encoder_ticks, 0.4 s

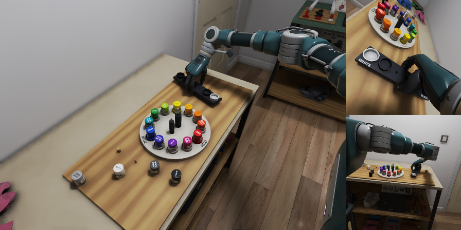R joints 71 54 -80 48 123 -76 -92, 587 -387 43, 1 0 -100, 24 97 0, 48, tips 15 16 124, 24 79 125, 6 79 125, -10 43 56, -22 42 51. Torso joints 692. Base. Camera 233 289 609, 42 -57 -71, -82 -58 -1
2856,2666,1139,2593,3450,1179,1002,48,15,16,124,24,79,125,6,79,125,-10,43,56,-22,42,51,692,0,0,2048

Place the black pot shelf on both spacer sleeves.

2948,2734,1113,2743,3439,1185,1162,33,17,44,117,23,64,122,6,64,121,-10,43,56,-21,42,51,692,0,0,2048
